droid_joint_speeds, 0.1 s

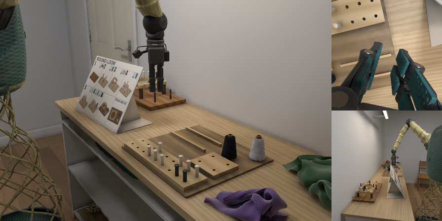R joints 153 35 -17 122 -48 -27 -137, 538 -501 225, 1 1 -100, 52 86 1, 26. Torso joints 768. Base. Camera -97 -1460 521, 55 77 -33, 81 -58 -1

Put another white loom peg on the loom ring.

[0.32, 0.24, -0.50, 0.05, -0.17, 0.00, -0.29, 0.77, 0.000, 0.000, 0.000, 0.00]
